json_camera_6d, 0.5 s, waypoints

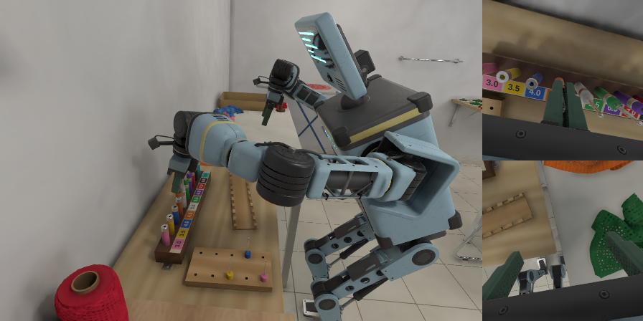R 101 -182 1123, -30 84 45, 7 -45 89, 110. L -194 81 777, -30 85 44, 7 -44 90, 3. Base. Camera 567, 4 -89 -45
{"right": {"position": [0.101, -0.182, 1.123], "rotation": [-0.951, -0.301, -0.073, 0.073, -0.448, 0.891], "gripper": 0.110}, "left": {"position": [-0.194, 0.081, 0.777], "rotation": [-0.952, -0.296, -0.074, 0.067, -0.439, 0.896], "gripper": 0.003}, "base": [0.000, 0.000, 0.000]}

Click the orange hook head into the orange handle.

{"right": {"position": [0.101, -0.182, 1.123], "rotation": [-0.951, -0.300, -0.073, 0.073, -0.448, 0.891], "gripper": 0.110}, "left": {"position": [-0.195, 0.104, 0.788], "rotation": [-0.953, -0.293, -0.072, 0.067, -0.438, 0.897], "gripper": 0.000}, "base": [0.000, 0.000, 0.000]}
